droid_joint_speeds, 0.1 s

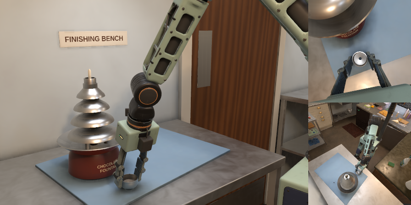R joints -31 35 -4 116 -33 16 67, 502 191 46, 32 -4 -95, -14 -99 0, 50. Torso joints 403. Base. Camera -83 669 444, 69 -69 -24, -71 -71 -1

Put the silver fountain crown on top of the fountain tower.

[0.10, -0.18, 0.11, 0.02, 0.06, 0.16, -0.11, 0.71, 0.001, 0.000, 0.000, 0.00]
